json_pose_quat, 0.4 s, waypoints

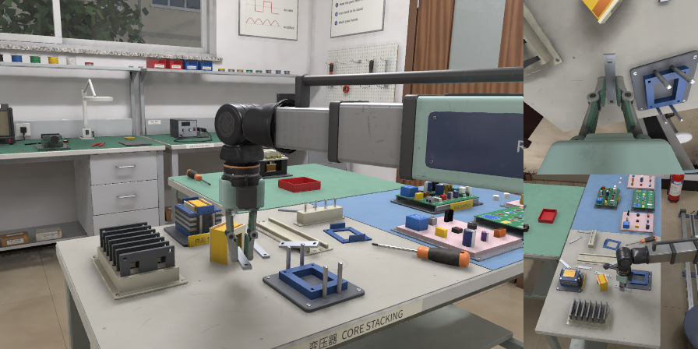R 660 152 62, 0 0 -100, -27 -96 0, 15. Base. Camera 25 510 343, 83 -52 -19, -53 -85 2
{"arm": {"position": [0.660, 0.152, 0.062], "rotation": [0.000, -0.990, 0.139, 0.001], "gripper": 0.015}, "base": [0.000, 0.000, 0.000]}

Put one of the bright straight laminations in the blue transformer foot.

{"arm": {"position": [0.622, 0.068, 0.106], "rotation": [0.001, -0.998, 0.070, 0.000], "gripper": 0.009}}
